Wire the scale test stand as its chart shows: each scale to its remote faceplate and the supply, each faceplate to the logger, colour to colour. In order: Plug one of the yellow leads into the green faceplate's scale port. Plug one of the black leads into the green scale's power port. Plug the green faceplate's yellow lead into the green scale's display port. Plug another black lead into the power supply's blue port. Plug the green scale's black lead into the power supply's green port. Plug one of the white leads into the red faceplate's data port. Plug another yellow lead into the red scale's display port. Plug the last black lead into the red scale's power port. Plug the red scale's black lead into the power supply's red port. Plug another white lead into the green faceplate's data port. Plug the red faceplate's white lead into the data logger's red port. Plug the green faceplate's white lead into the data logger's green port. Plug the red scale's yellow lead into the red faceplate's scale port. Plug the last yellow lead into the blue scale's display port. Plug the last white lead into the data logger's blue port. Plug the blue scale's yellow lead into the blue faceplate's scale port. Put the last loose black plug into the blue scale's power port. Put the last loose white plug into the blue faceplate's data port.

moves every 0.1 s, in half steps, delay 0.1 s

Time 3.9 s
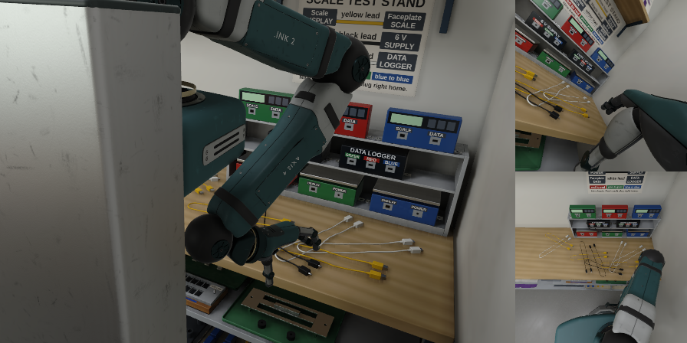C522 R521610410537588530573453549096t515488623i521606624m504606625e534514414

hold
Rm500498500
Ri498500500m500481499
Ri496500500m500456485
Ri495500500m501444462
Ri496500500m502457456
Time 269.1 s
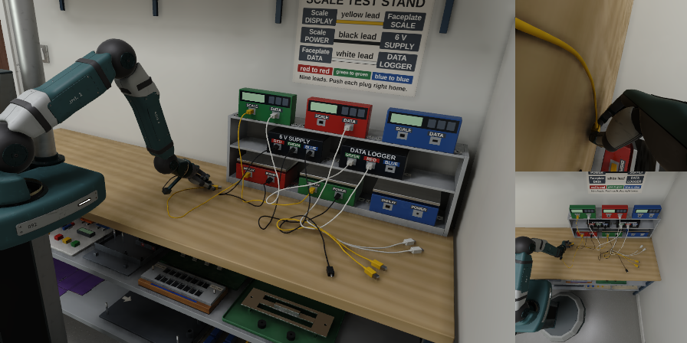C522 R465642567578561514483500598003t515534624i516560625m507544569e410526502

R500492500m500500497
R499482498501502502500i502486495m500500497
R499464491511508507500t502512496i501488496m500500497
R502450483522516515500t501508498i500493498
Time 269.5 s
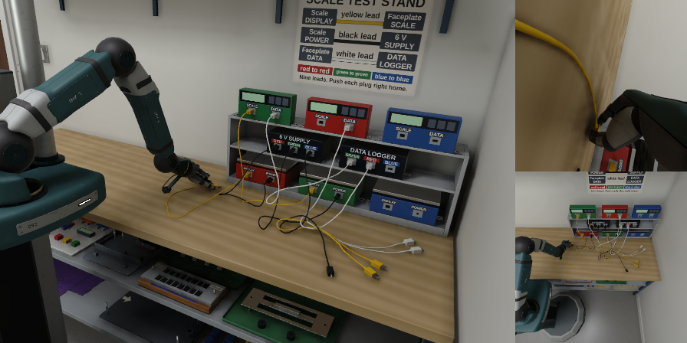C522 R465639567577562514484498599003t515534624i517560625m507544565e409523500

R504448470536526523500t501506498i500494498m500501499
R504450459549532529500
R505452453557534534500t502508498i501492498
R508452449561534537500t502510497i501491497
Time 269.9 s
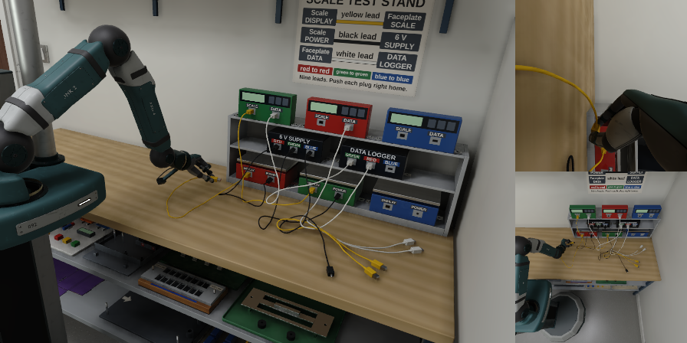C522 R465628560568571519507468594004t515533624i516560625m507545563e409516494

R516450447562534536500t502512497i502489497
R523448445564532535500t502513496i502488496
R532446444565530532500t502514496i502487496m500500499
R540442442566528531500t502515496i502486495
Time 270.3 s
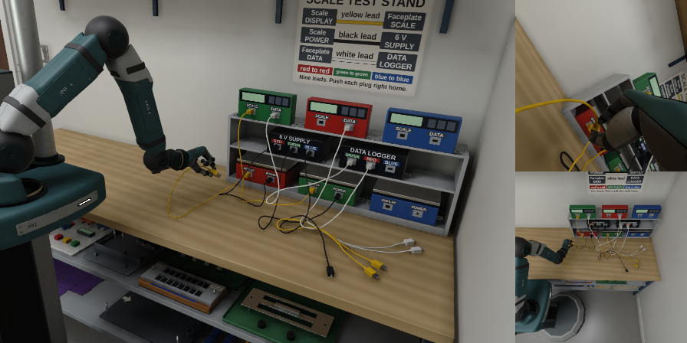C522 R468617549555574539541436565004t515534624i516560626m507545563e411511487

R544442440568526530500
R543444438567524528500
R542446441568520525500
R544446440571516523500
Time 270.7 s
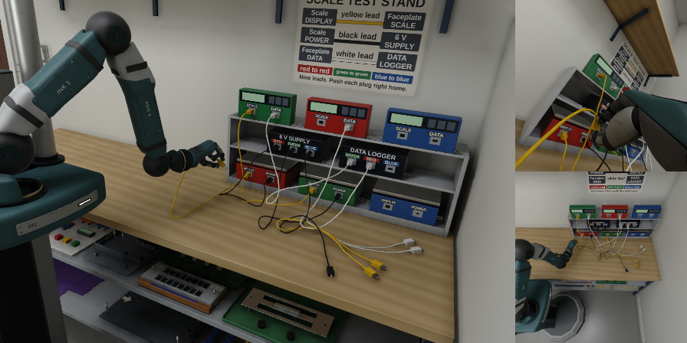C522 R476604538549560564565427519003t515534624i516560626m507545562e415510480

R551448445572514521500
R559450450574510520500
R569452455575506517500
R577454462576500516500
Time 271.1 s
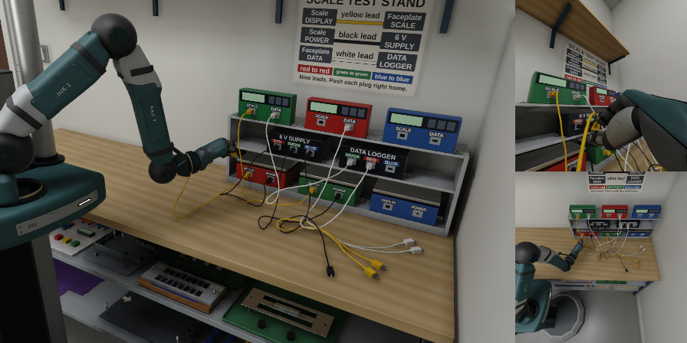C522 R487592528548526584576440475003t515534624i516560626m507545562e422513476

R583456464577496513500
R586456464576492511500
R585456467575488510500t501515495i502485495
R586456469571484507500
